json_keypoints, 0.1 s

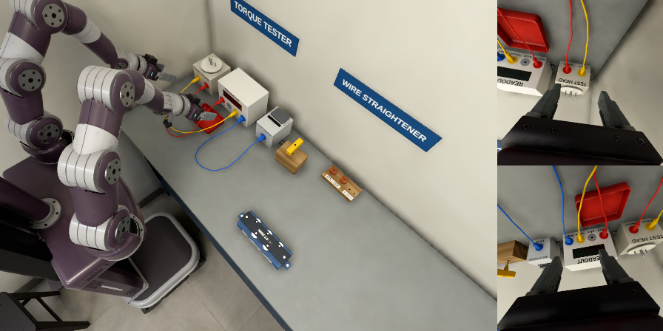R 533 46 171, 69 1 -72, -1 100 1, 70. L 529 300 175, 71 1 -71, -1 100 0, 71. Base. Camera 181 -545 996, 34 33 -88, 74 -67 3
{"right": {"points": [449.6, 45.0, 258.0, 532.8, 1.4, 171.0, 532.4, 90.9, 171.7]}, "left": {"points": [444.4, 299.2, 259.9, 528.9, 345.3, 175.1, 529.9, 254.8, 175.2]}, "base": [0.0, 0.0, 0.000]}

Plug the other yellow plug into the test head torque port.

{"right": {"points": [431.0, 44.9, 267.6, 515.7, 0.9, 182.2, 515.3, 90.5, 182.6]}, "left": {"points": [444.5, 299.2, 259.8, 529.0, 345.3, 175.1, 530.0, 254.8, 175.2]}, "base": [0.0, -0.1, 0.000]}
